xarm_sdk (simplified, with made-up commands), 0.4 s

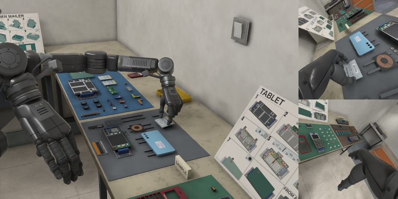R 431 -324 254, 0 0 -100, 88 -48 0, 96, tips 15 -12 123, 21 106 124, 4 106 125, -13 107 122, -28 104 102. L 624 309 33, -15 -9 -98, -53 85 0, 35, tips 15 -11 125, 16 -77 125, 6 -43 66, -10 -41 59, -21 -40 54. Base. Camera 675 -837 647, -9 90 -42, 99 11 2
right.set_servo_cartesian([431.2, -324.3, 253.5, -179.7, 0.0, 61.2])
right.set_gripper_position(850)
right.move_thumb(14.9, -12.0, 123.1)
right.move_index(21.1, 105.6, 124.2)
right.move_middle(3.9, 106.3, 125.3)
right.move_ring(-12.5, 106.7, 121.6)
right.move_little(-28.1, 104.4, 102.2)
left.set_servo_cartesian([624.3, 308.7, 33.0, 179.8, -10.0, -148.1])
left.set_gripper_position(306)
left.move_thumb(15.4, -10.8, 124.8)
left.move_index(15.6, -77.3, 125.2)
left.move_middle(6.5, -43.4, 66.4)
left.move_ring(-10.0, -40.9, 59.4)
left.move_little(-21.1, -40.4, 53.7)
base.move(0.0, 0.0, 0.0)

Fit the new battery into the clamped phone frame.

right.set_servo_cartesian([431.3, -324.4, 253.3, -179.7, 0.0, 61.2])
left.set_servo_cartesian([624.8, 307.9, 40.0, 179.8, -10.0, -148.1])
left.set_gripper_position(176)
left.move_thumb(16.3, -28.4, 122.8)
left.move_index(17.4, -59.4, 122.2)
left.move_middle(6.4, -45.2, 63.5)
left.move_ring(-10.0, -42.2, 56.7)
left.move_little(-21.2, -41.6, 51.4)
base.move(0.1, 0.1, 0.0)
